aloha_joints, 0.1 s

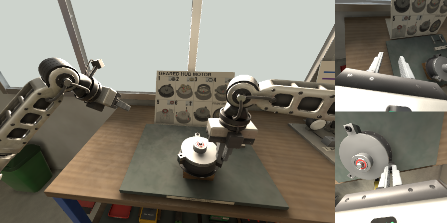R joints 100 38 -96 106 -82 88 68, 419 -128 123, 0 0 -100, 1 -100 0, 9. L joints 53 45 -26 112 -122 88 18, 536 218 215, 65 -28 -71, -39 -92 0, 44. Torso joints 404. Base. Camera 130 9 441, 86 8 -51, 10 -100 0
[0.921, 0.781, -0.462, 1.956, -2.131, 1.534, 0.314, 0.40, 1.754, 0.658, -1.682, 1.859, -1.432, 1.528, 1.184, 0.08, 0.404, 0.000, 0.000, 0.000]

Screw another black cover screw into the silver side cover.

[0.921, 0.781, -0.462, 1.956, -2.131, 1.533, 0.314, 0.40, 1.764, 0.655, -1.691, 1.856, -1.427, 1.523, 1.653, 0.00, 0.404, 0.000, 0.000, 0.000]
